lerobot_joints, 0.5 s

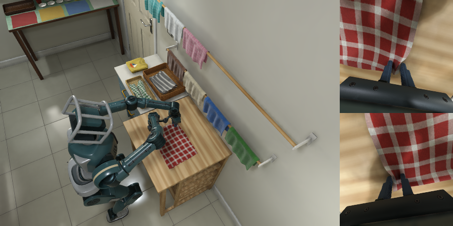R joints 106 -6 -126 78 116 -61 72, 447 54 14, 0 -4 -100, -1 -100 4, 23. L joints 83 1 -90 34 87 -82 -148, 620 57 14, 2 -4 -100, 2 100 -4, 23. Torso joints 297. Base. Camera 66 -754 1510, 31 50 -81, 87 -49 3
{"right_j1.pos": 106.4, "right_j2.pos": -5.9, "right_j3.pos": -125.6, "right_j4.pos": 78.4, "right_j5.pos": 116.3, "right_j6.pos": -61.1, "right_j7.pos": 72.4, "right_grip.pos": 21, "left_j1.pos": 82.8, "left_j2.pos": 0.9, "left_j3.pos": -90.0, "left_j4.pos": 34.4, "left_j5.pos": 87.5, "left_j6.pos": -82.0, "left_j7.pos": -147.6, "left_grip.pos": 21, "t1.pos": 297.4, "forward.pos": 0.0, "left.pos": 0.0, "turn_left.pos": 0.0}

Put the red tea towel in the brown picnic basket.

{"right_j1.pos": 106.6, "right_j2.pos": -5.6, "right_j3.pos": -126.1, "right_j4.pos": 79.2, "right_j5.pos": 115.9, "right_j6.pos": -61.3, "right_j7.pos": 72.8, "right_grip.pos": 13, "left_j1.pos": 82.6, "left_j2.pos": -0.3, "left_j3.pos": -89.6, "left_j4.pos": 32.5, "left_j5.pos": 87.7, "left_j6.pos": -81.9, "left_j7.pos": -148.4, "left_grip.pos": 12, "t1.pos": 297.1, "forward.pos": 0.0, "left.pos": 0.0, "turn_left.pos": 0.0}
